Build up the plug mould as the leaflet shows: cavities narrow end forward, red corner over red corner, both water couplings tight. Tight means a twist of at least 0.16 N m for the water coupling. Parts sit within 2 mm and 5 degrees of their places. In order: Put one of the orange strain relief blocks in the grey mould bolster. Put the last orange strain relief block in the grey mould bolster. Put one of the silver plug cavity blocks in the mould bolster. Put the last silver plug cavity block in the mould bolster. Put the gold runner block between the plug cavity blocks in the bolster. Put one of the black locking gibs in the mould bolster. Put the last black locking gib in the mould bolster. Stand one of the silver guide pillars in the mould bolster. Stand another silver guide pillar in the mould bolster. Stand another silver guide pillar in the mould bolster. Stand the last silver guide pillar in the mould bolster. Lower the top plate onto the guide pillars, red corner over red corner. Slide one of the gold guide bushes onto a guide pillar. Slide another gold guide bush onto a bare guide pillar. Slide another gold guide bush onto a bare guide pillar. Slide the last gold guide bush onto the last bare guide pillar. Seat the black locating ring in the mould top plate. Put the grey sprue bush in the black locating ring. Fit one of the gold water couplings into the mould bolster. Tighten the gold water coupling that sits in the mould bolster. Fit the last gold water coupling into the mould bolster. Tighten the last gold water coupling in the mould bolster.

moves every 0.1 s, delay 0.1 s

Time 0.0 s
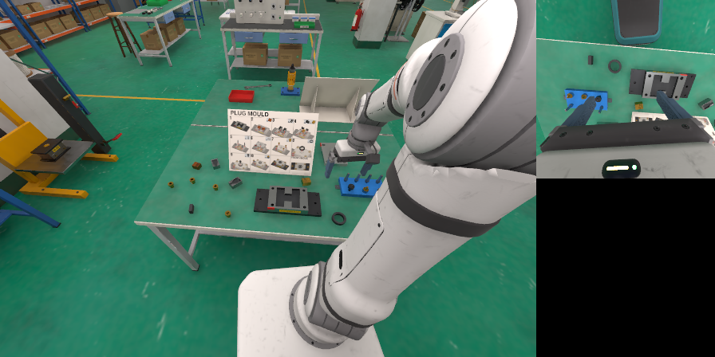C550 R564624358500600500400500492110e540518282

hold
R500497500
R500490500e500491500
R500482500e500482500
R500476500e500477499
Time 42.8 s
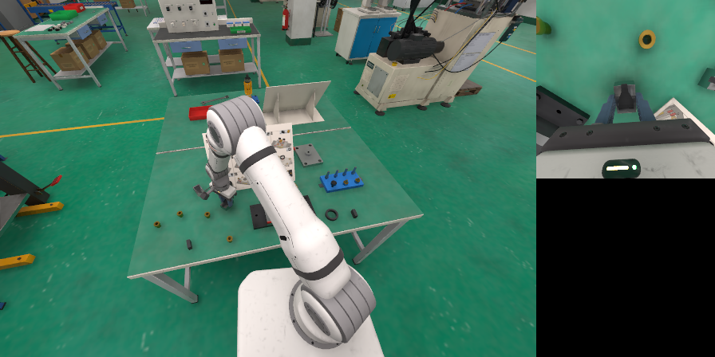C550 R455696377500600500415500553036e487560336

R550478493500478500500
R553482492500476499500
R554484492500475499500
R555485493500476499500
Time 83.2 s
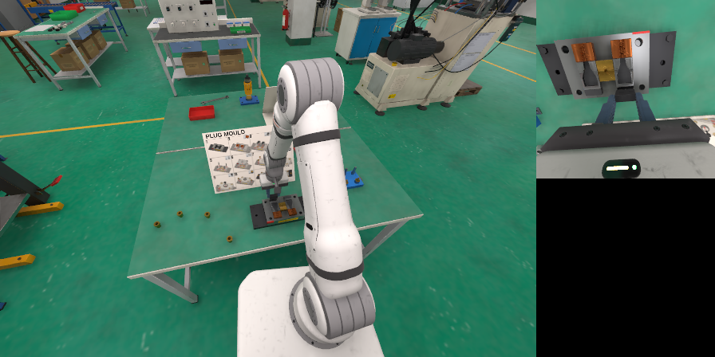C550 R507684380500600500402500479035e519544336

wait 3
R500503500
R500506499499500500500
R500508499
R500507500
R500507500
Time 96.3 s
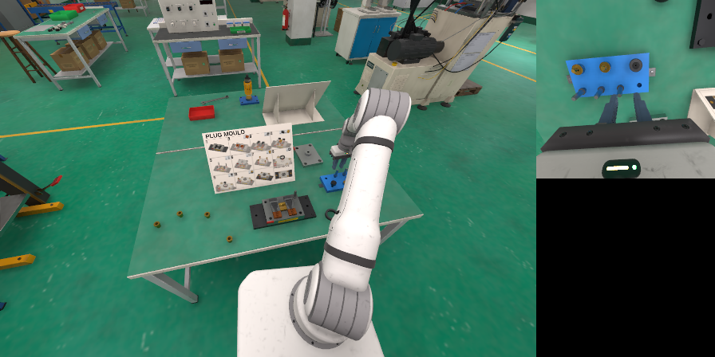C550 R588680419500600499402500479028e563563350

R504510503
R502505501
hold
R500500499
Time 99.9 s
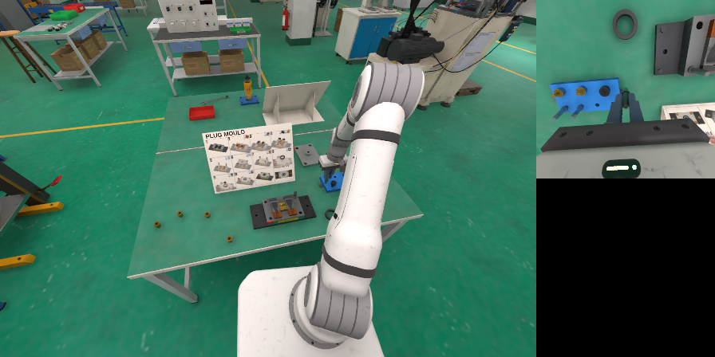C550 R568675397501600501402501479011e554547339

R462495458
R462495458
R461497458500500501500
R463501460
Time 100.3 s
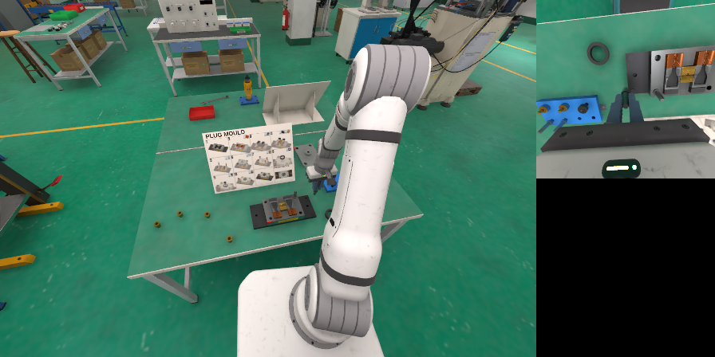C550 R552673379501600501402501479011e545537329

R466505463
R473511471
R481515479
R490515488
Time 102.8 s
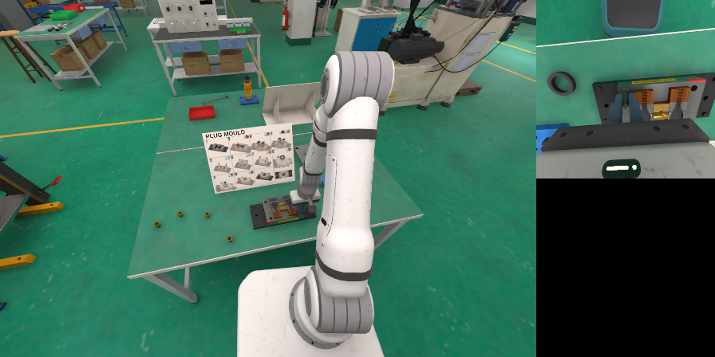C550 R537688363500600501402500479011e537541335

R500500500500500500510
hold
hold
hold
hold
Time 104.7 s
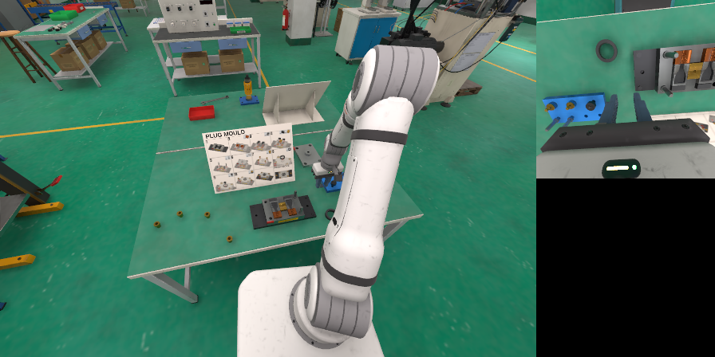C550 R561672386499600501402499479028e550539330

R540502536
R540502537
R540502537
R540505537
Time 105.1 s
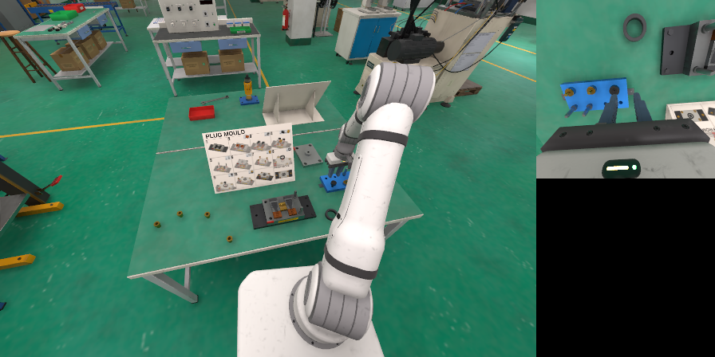C550 R578672401499600501402499479028e558547338

R539507536
R536511533500501499500
R532514529
R524518522
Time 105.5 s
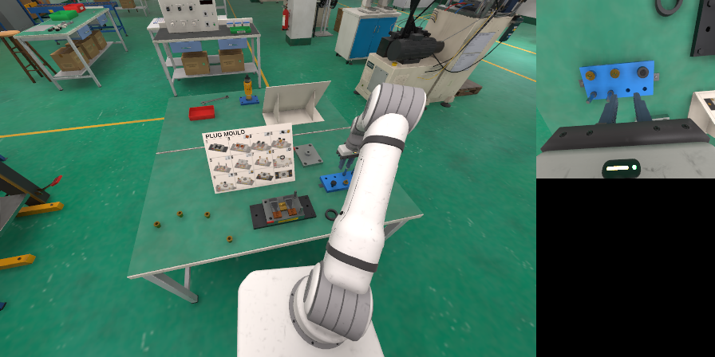C550 R594675416500600500402500480028e567560346

R516519515
R508516508
R503511503
hold
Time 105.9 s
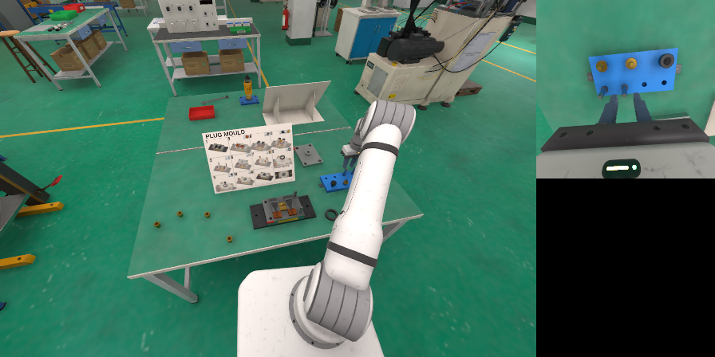C550 R602683423500600500402500480028e571571352

R500501500
hold
hold
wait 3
R500505500
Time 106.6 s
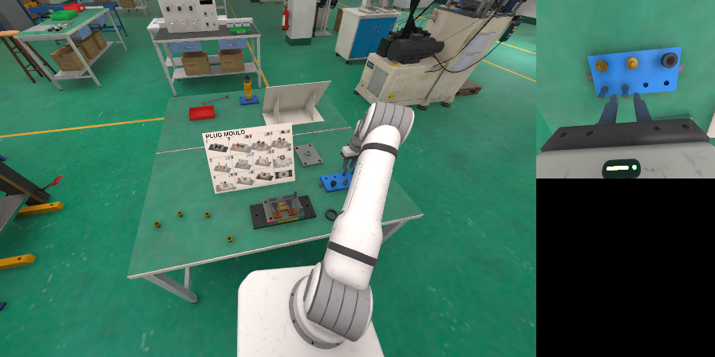C550 R602684423500600500402500480028e572572352

R500510501500499500500
R500516501
R500519500
R500517499
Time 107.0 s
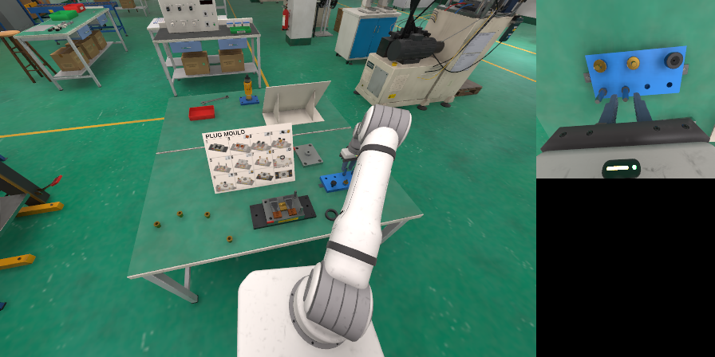C550 R602689423500600500402500479028e572575353

R500511500
hold
R500501500
hold
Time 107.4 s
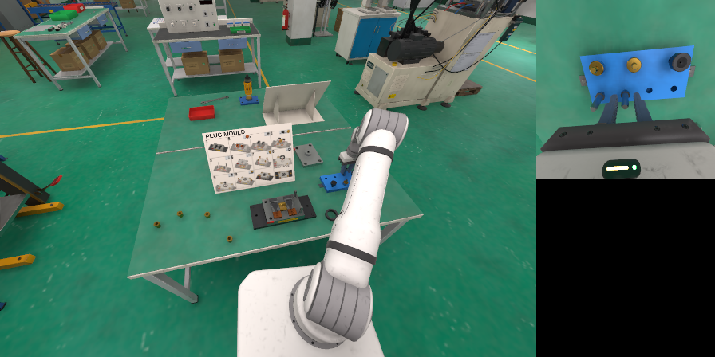C550 R602693423500600500402500479028e573578355

R500499500500500500472
hold
hold
R500500499
hold
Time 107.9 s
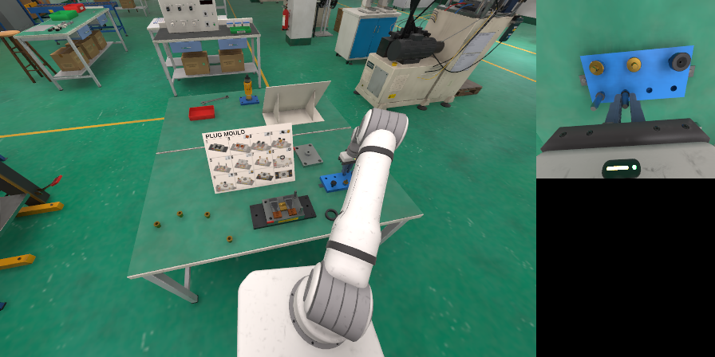C550 R602693423500600500402500479012e573578355

hold
R500500500
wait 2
R500493500
R499484499
R495473497
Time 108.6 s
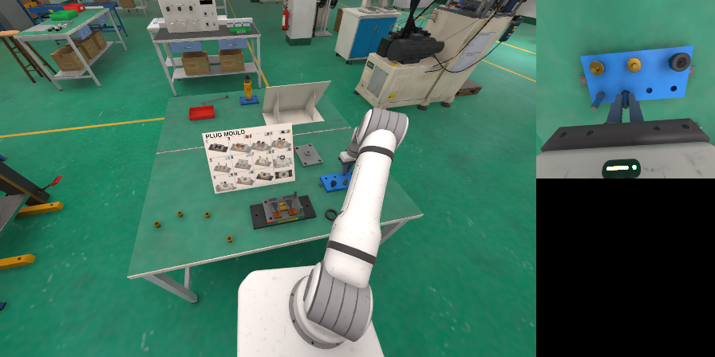C550 R602692423500600500402500479011e572577354

R488467494
R475467489
R461472483
R452479479
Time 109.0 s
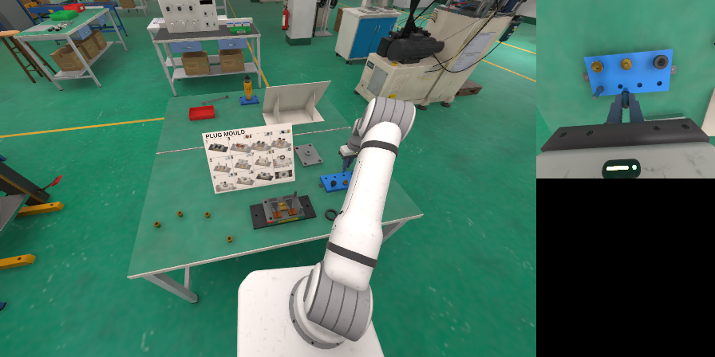C550 R597680421500600501402500479011e568567350

R448485477
R447491476
R447494476
R447495476
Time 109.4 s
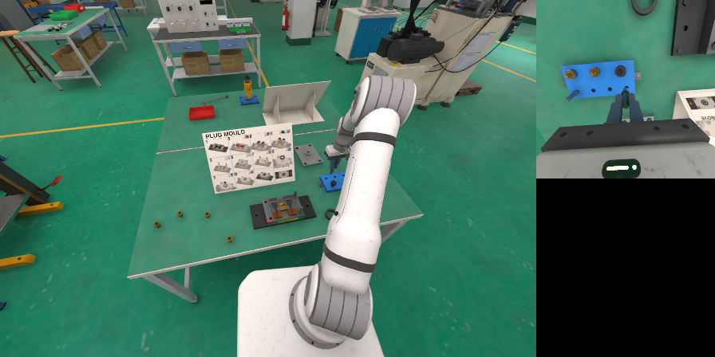C550 R576673412501600501402501479011e557553344

R446495476
R446496476
R446496476500500501500
R447496476
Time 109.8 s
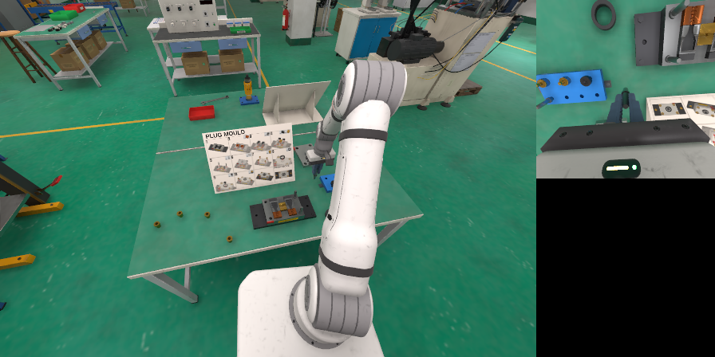C550 R554672402501600501402501479011e545545338

R447496476
R446496476
R446497476
R447499476
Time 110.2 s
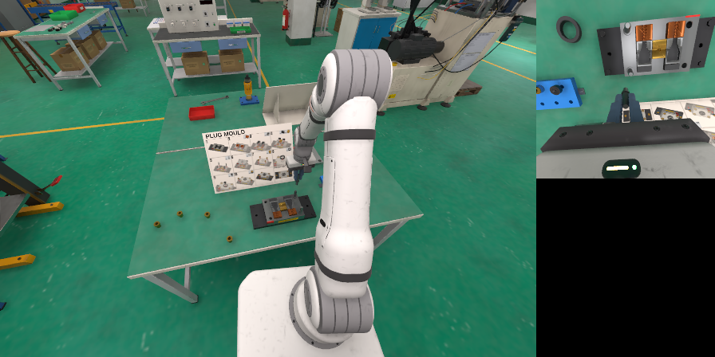C550 R531670392500600501402501479011e534539332

R447501477
R449507478
R453512480
R465518484
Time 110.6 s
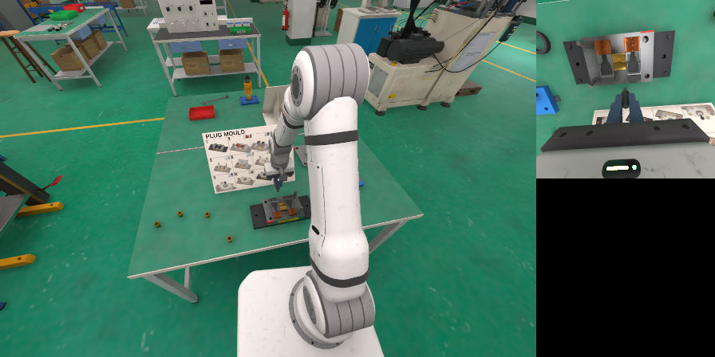C550 R509671382501600501402501479011e522537328

R476520489
R488518495
R495513498
hold
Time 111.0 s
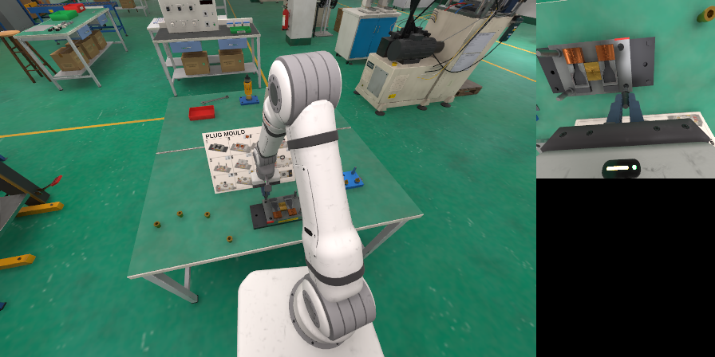C550 R498679377500600500402500479011e515540331

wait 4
R500500500
hold
hold
hold
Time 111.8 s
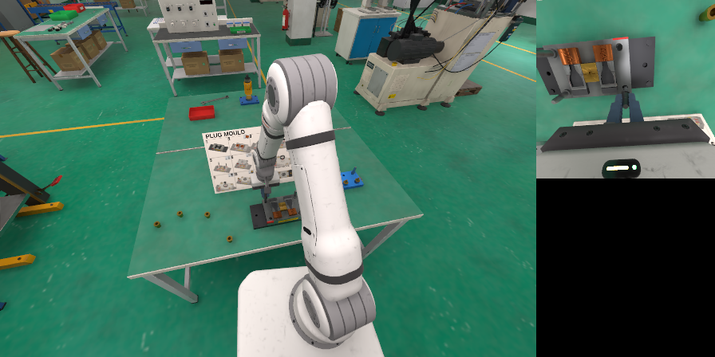C550 R498680377500600501402500479011e514541332

R501504500
R501507500
R500509500
R500508500
R500510500
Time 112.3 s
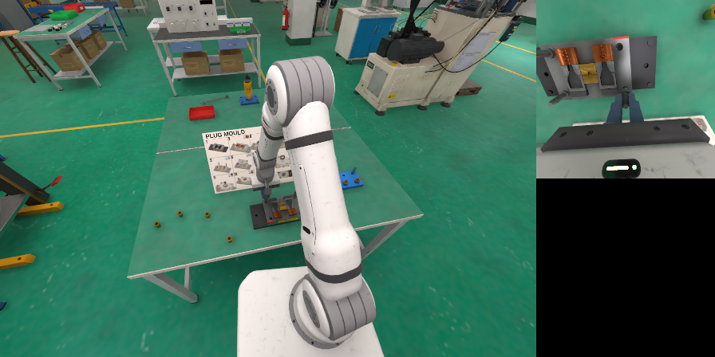C550 R498683377500600500402500479011e514543333

R500513500
R500513500
R500508500
R500504499
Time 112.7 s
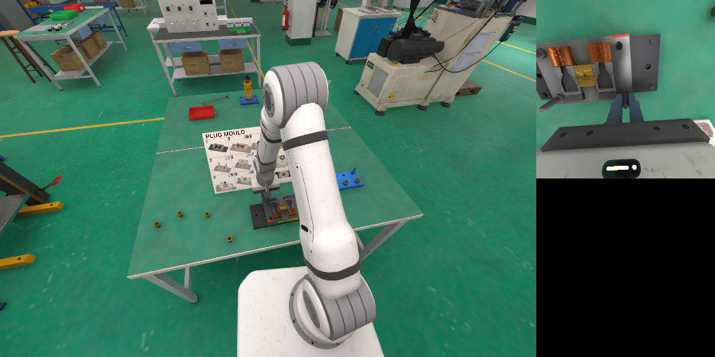C550 R498688377500600501402500479011e513546336

hold
hold
R500500500500500500510
hold
hold
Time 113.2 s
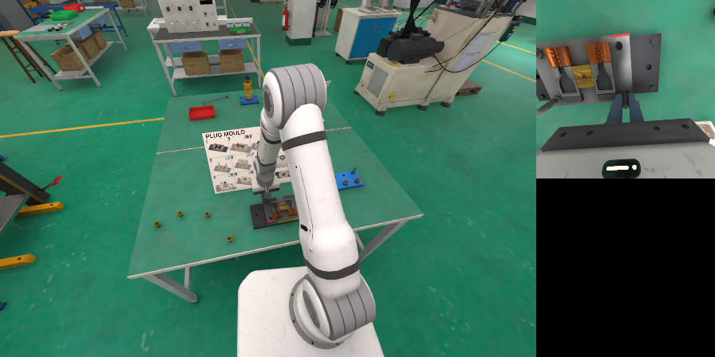C550 R498689377500600501402500479011e513547337

hold
R500500500
hold
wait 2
R500493500
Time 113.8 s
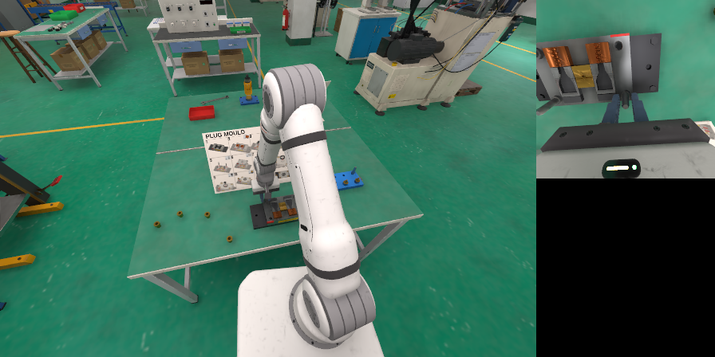C550 R498689377500600501402500479021e513547337

R500485500500500500507
R501476500
R504471500
R514469505
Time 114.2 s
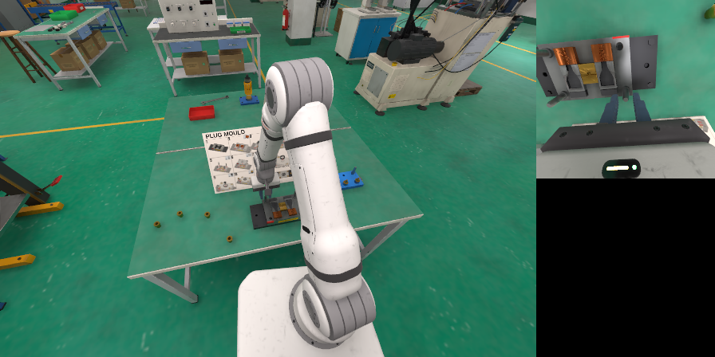C550 R499682377500600501402500479028e514543334

R527471511
R539477517
R547485520
R551492521
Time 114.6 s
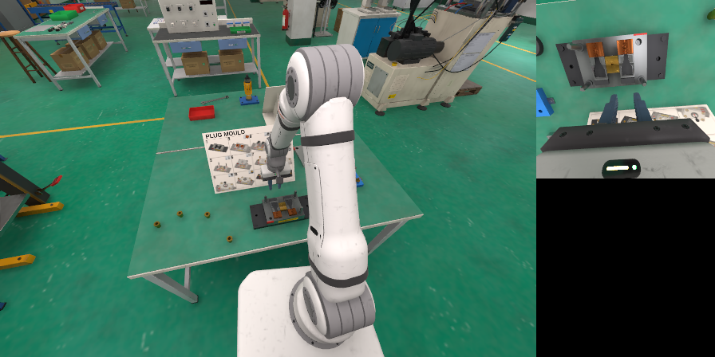C550 R511671382500600501402500479028e522537328

R552496522
R552499522
R552501522
R552501521
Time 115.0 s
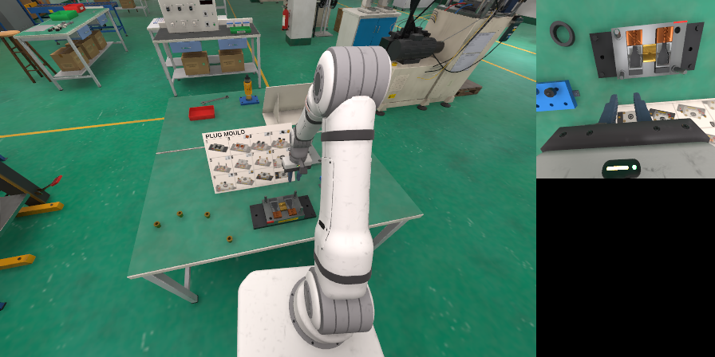C550 R532670391499600500402499479028e533538331

R552501521
R552501521
R552501522
R552501522
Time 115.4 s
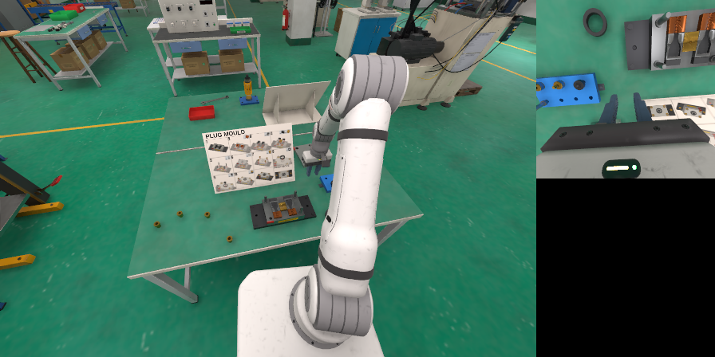C550 R554670400499600500402499479028e544543336

R552502521
R552501521
R552501522
R552502522
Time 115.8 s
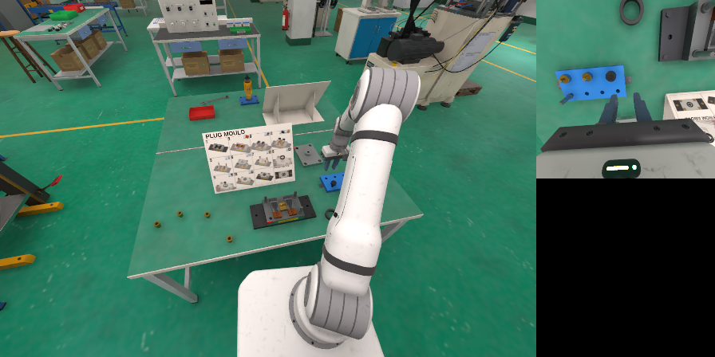C550 R576671409499600500402499479028e555549341

R551503521
R551505521
R551508521
R548513520
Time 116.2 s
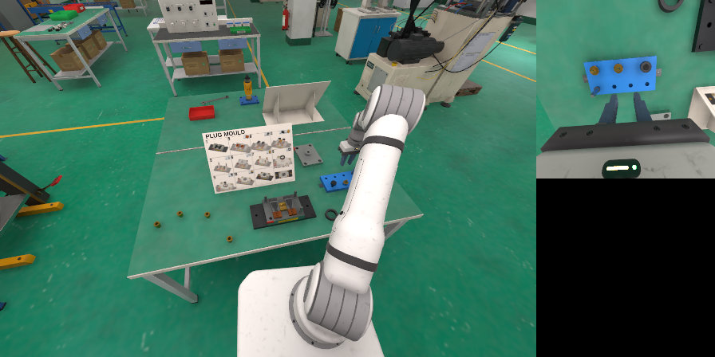C550 R597672418499600500402499479028e567560346

R542517518
R530521513
R520522508
R509518504
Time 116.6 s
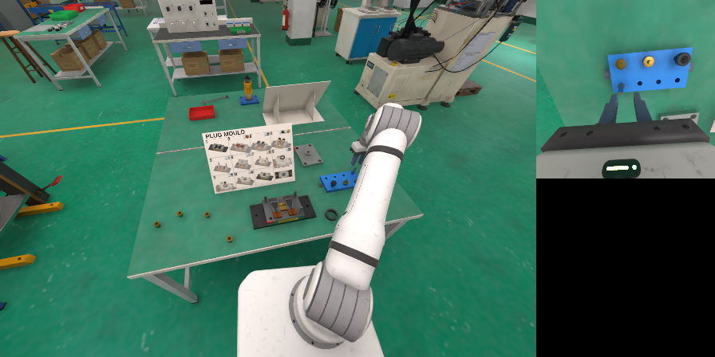C550 R612680425499600500402499479028e576574351

R504511501
R501505500
hold
hold
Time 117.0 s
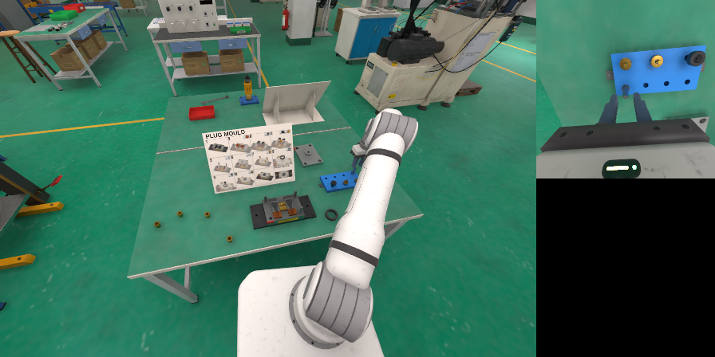C550 R614684426500600501402500479028e578579353

hold
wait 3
R500504501499500500500
R499509501
R499516501
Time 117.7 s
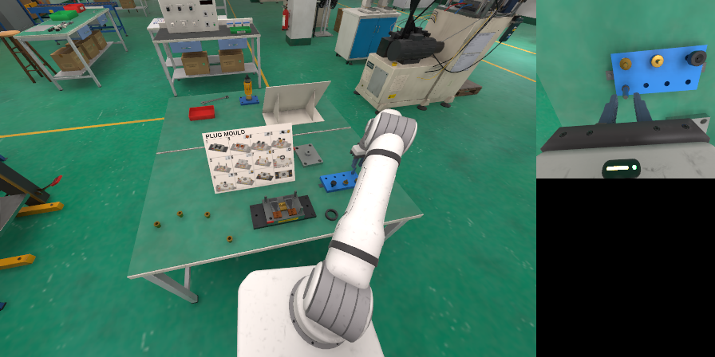C550 R614685426500600500402500479028e578580353

R500519501
R500516500
R500511500
R500504500
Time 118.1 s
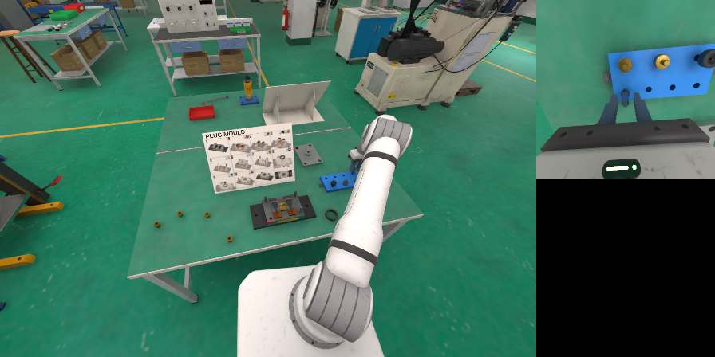C550 R614692426500600500402500479028e579585355

hold
hold
R500500500500500500472
hold
hold
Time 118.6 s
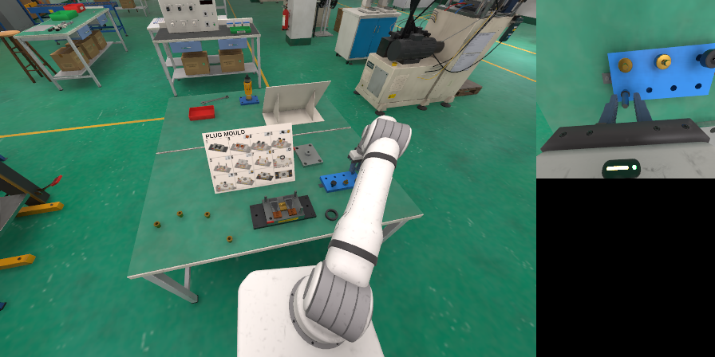C550 R614693426500600500402500479027e579585355

hold
hold
hold
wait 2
R500493499
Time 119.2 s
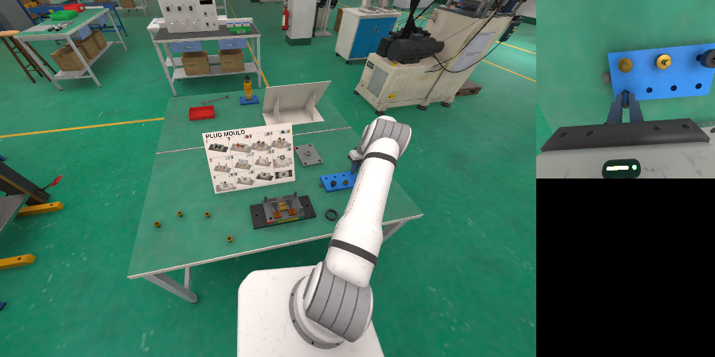C550 R614693426500600500402500479011e579585355

R499485499
R496474497
R490468494
R478467486
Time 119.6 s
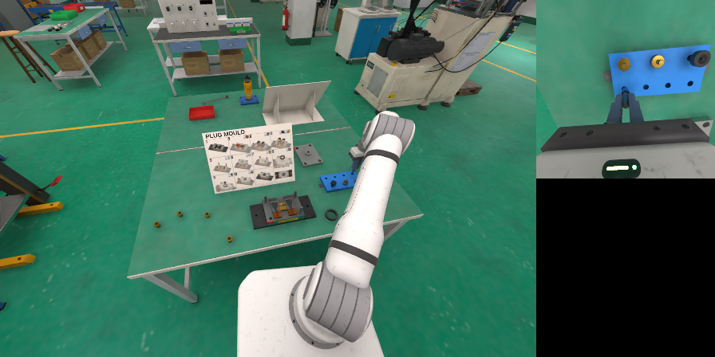C550 R613686425500600500402500479011e578581354

R466472478
R458479473
R455485471
R453491471
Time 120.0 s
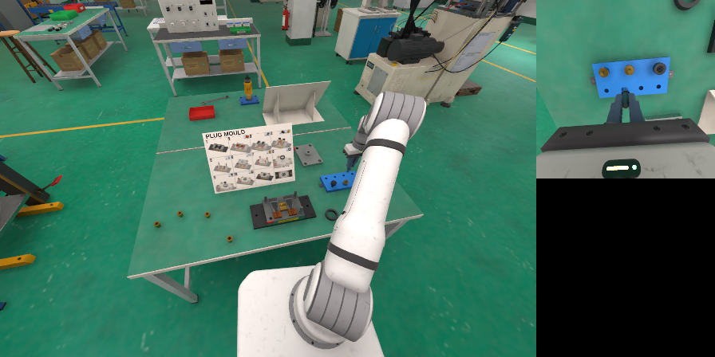C550 R599675416500600500402500479011e570564348

R453494470
R453495469
R453496470
R452496470
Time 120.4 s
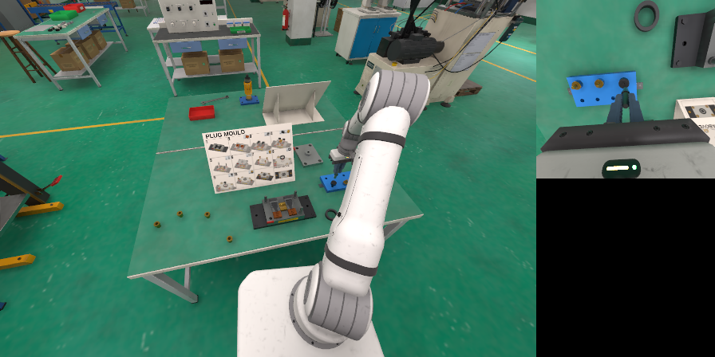C550 R579673404500600500402500479011e560551341

R452497470
R453496470
R453496470
R453496470
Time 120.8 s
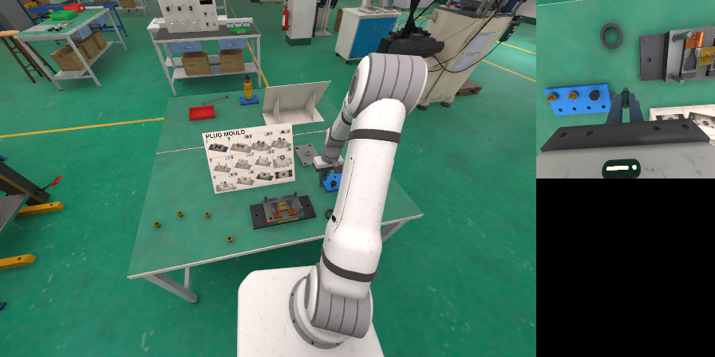C550 R560671391500600500402500479011e550542334

R452497470
R452497470
R453497470
R453497469
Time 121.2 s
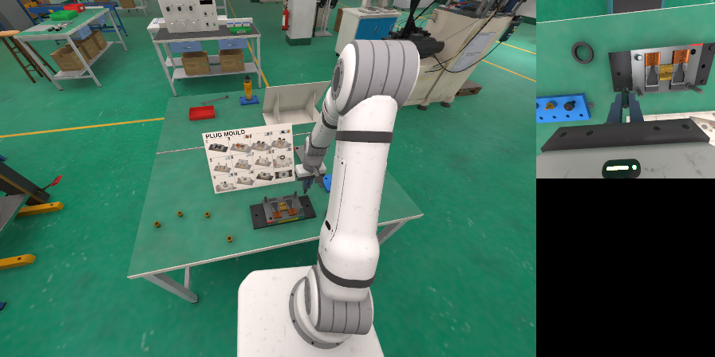C550 R540670379500600500402500479011e539535327

R453498470
R452500470
R453503471
R456508472
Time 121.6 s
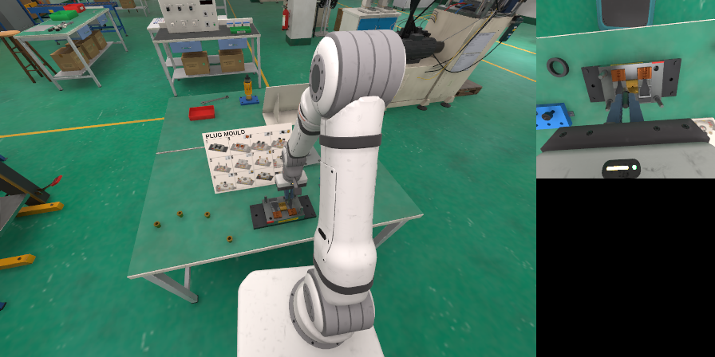C550 R520670366501600500402501479011e529531320

R460513475
R470518481
R481520488
R490517495
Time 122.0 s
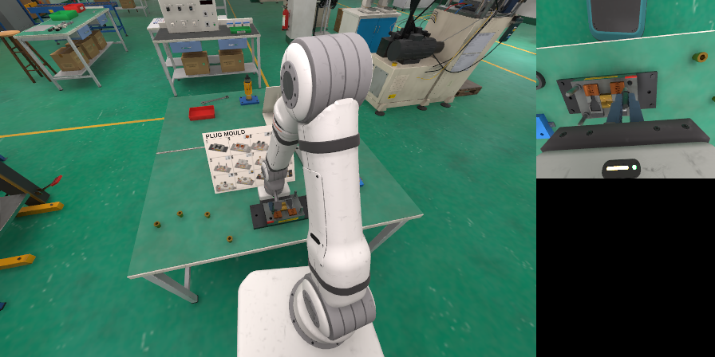C550 R506676357501600500402501479011e519532320

R496512498
R499506500
R500502500
hold
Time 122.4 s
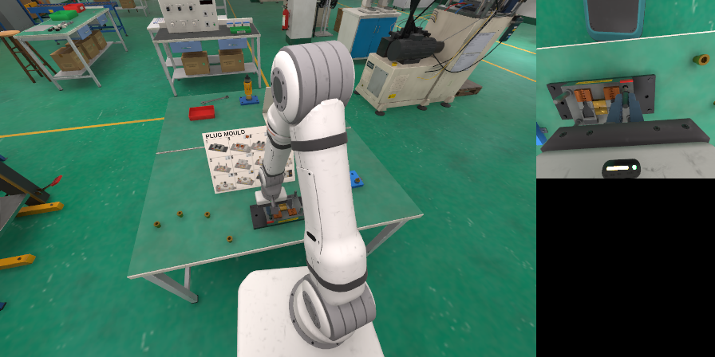C550 R504680356500600500402500479011e516535323

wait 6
R500503500
R500507500
R500509500
R500508500
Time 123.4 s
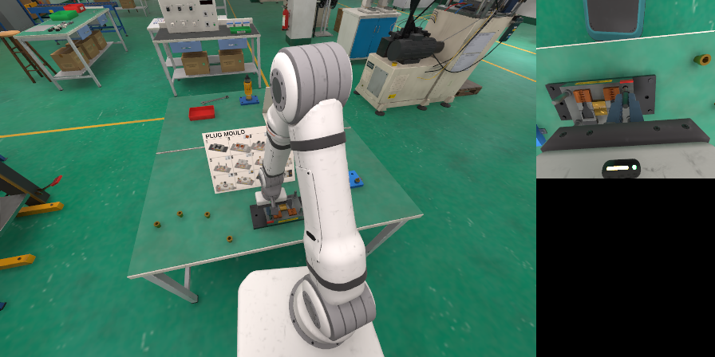C550 R504682356500600500402500479011e516536325

R500510500501500500500
R500513499
R500513500
R500509500
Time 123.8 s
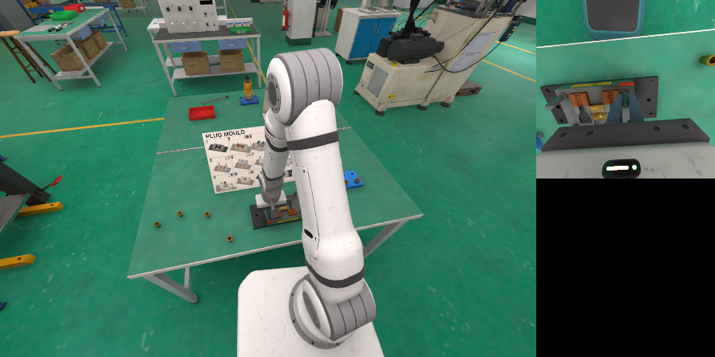C550 R504686356500600501402500479011e514539329

hold
hold
hold
R500500500500500500510
hold
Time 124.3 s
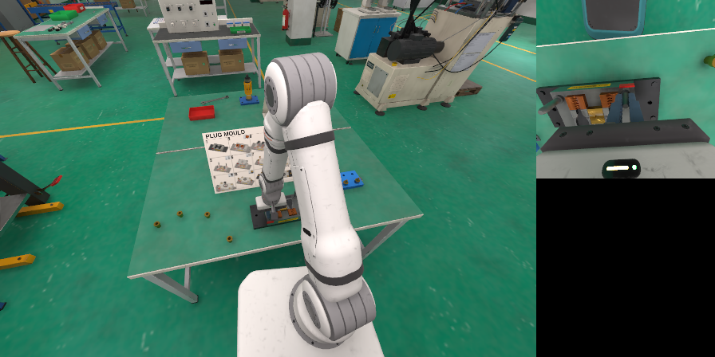C550 R504689356500600500402500479011e514541330

hold
hold
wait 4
R500494500
R500488500
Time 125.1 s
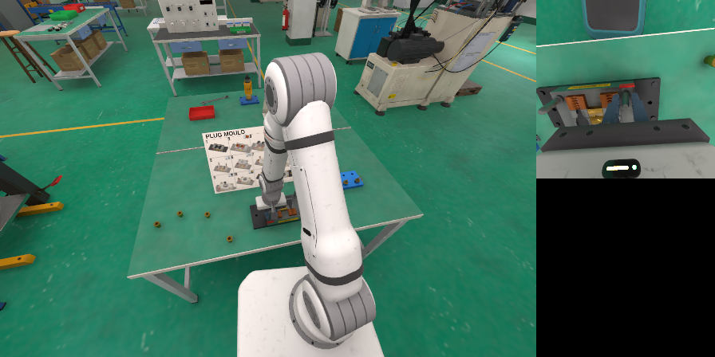C550 R504689356500600501402500479021e514541330

R500480499
R502476501
R508477509500503500500
R516481519499507500500
